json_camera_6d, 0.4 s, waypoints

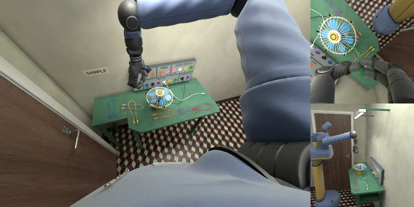R -103 -119 672, -3 59 81, -53 68 -51, 0, tips 0 -14 158, 15 4 160, -15 13 161. Base. Head -12 53. Camera 847, 0 -60 -80
{"arm": {"position": [-0.103, -0.119, 0.672], "rotation": [0.846, 0.445, -0.294, -0.533, 0.675, -0.510], "gripper": 0.000, "thumb": [0.000, -0.014, 0.158], "index": [0.015, 0.004, 0.160], "middle": [-0.015, 0.013, 0.161]}, "base": [0.000, 0.000, 0.000], "head": [-0.218, 0.918]}

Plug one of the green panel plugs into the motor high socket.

{"arm": {"position": [-0.100, -0.207, 0.577], "rotation": [0.408, 0.751, -0.519, -0.913, 0.324, -0.250], "gripper": 0.000, "thumb": [0.000, -0.001, 0.151], "index": [0.015, -0.006, 0.154], "middle": [-0.015, 0.000, 0.154]}, "base": [0.000, 0.000, 0.000], "head": [-0.217, 0.918]}
